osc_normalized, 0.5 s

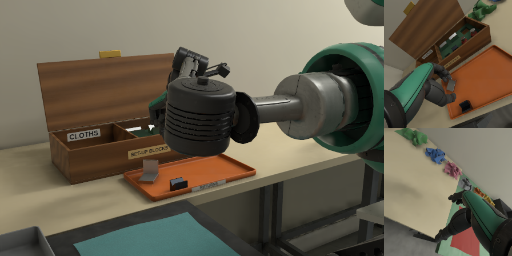R 435 -347 135, 0 0 -100, 100 0 0, 96, tips 15 -12 123, 21 106 124, 4 106 125, -13 107 122, -28 104 102. L 452 351 127, 1 0 -100, -100 -4 -1, 39, tips 15 -20 125, 24 -74 125, 6 -74 125, -10 -40 66, -21 -39 59. Base. Camera -450 814 434, 84 -48 -27, -50 -87 -1

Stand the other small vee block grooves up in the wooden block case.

[0.000, 0.000, 0.000, 0.000, 0.000, 0.000, -1.00, 0.000, 0.000, 0.000, 0.000, 0.000, 0.000, 0.000, 0.000, 0.000, 0.000, 0.000, 0.000, 0.000, 0.000, 0.000, -0.232, 0.079, -0.445, 0.002, -0.005, 0.001, 0.18, 0.000, 0.000, 0.000, 0.000, 0.000, 0.000, 0.000, 0.000, 0.000, 0.000, 0.000, 0.000, 0.000, 0.000, 0.000, 0.000, 0.000, 0.000]
